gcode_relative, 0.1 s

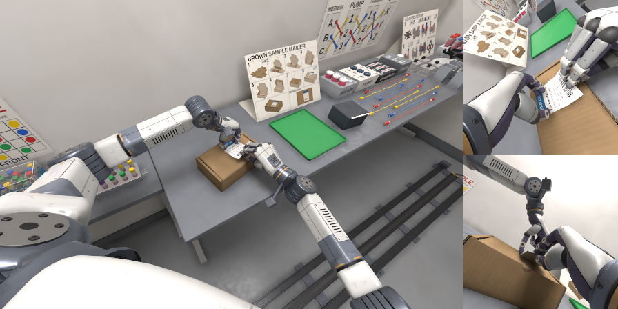R 567 182 102, 35 81 -47, 18 43 88, 0, tips 15 41 124, 23 52 125, 7 51 125, -10 43 56, -22 42 50. L 601 258 85, 0 0 -100, -93 36 -1, 38, tips 15 -20 124, 24 -73 125, 6 -73 125, -10 -40 67, -21 -39 59. Base. Head 24 49. Camera 120 32 622, 60 27 -75, 41 -91 0

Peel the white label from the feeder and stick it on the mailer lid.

T1 G91 G1 X0.1 Y1.8 Z0.2 A-2.6 B1.0 C0.0 S0.0
T1 M100 (thumb) -2.0 -7.0 2.0
T1 M100 (index) 1.0 3.0 1.0
T1 M100 (middle) 1.0 3.0 2.0
T2 G91 G1 X-0.1 Y0.5 Z0.0 A0.0 B0.0 C0.0 S37.2
